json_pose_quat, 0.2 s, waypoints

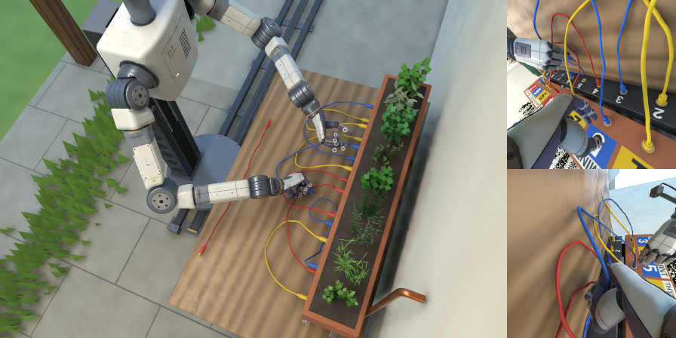R 616 -205 27, 68 -14 -72, 20 98 0, 0, tips 21 44 80, 17 46 124, 7 45 73, -10 40 66, -23 39 60. L 707 -18 168, 99 4 -16, 6 83 55, 27, tips 15 -26 124, 24 -68 125, 6 -68 125, -10 -40 66, -21 -39 59. Base. Camera 746 -736 1422, -23 37 -90, 94 32 -10
{"right": {"position": [0.616, -0.205, 0.027], "rotation": [0.375, 0.094, 0.921, -0.038], "gripper": 0.000, "thumb": [0.021, 0.044, 0.080], "index": [0.017, 0.046, 0.124], "middle": [0.007, 0.045, 0.073], "ring": [-0.010, 0.040, 0.066], "little": [-0.023, 0.039, 0.060]}, "left": {"position": [0.707, -0.018, 0.168], "rotation": [0.615, 0.207, 0.734, 0.201], "gripper": 0.027, "thumb": [0.015, -0.026, 0.124], "index": [0.024, -0.068, 0.125], "middle": [0.006, -0.068, 0.125], "ring": [-0.010, -0.040, 0.066], "little": [-0.021, -0.039, 0.059]}, "base": [0.000, 0.000, 0.000]}

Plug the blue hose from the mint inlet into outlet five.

{"right": {"rotation": [0.379, 0.094, 0.920, -0.038], "thumb": [0.021, 0.044, 0.088], "index": [0.016, 0.057, 0.126], "middle": [0.006, 0.044, 0.074], "little": [-0.022, 0.039, 0.060]}, "left": {"index": [0.024, -0.069, 0.125], "ring": [-0.010, -0.041, 0.066]}, "base": [0.000, 0.000, 0.001]}
